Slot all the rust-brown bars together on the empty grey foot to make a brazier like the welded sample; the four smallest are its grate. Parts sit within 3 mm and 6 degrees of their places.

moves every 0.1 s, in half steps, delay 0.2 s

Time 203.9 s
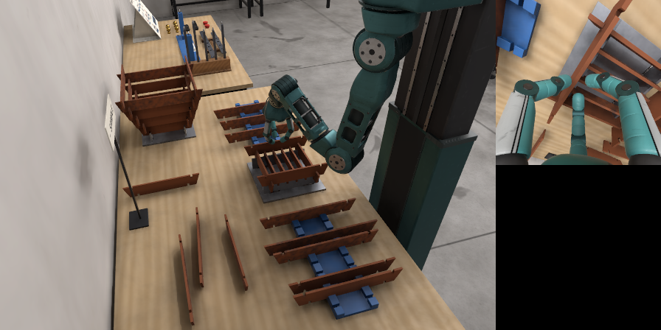C538 R514680522499600504525504403024t500480652i517510652m483510652e561663469

R388478463495498509500
R386484461495498509500
R386486463495500509500
R386486463495500511500
R386486461497500510500
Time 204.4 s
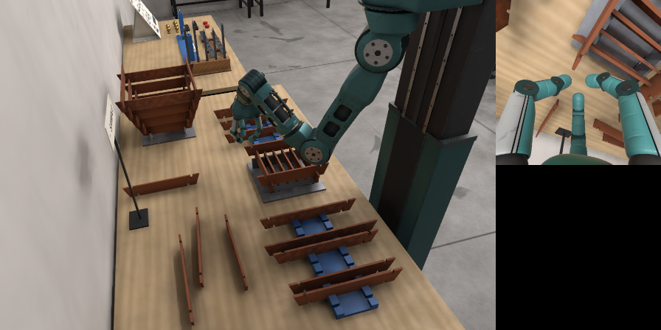C538 R484673512492600500526502403023t500480652i517510652m483510652e543658474

R384486462497500510500
R384486462495500511500
R386486461495500511500
R386486463495500511500
R386486463497500510500
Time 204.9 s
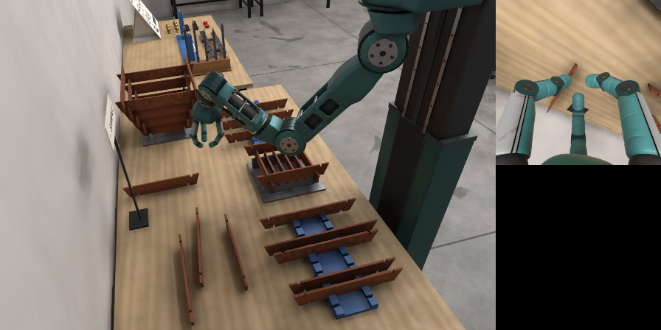C538 R452669501484599497526501403023t500480652i517510652m483510652e523647473

R390488465497498510500
R403494469497500510500
R420500475497500510500
R443510482
R462516489499500504500
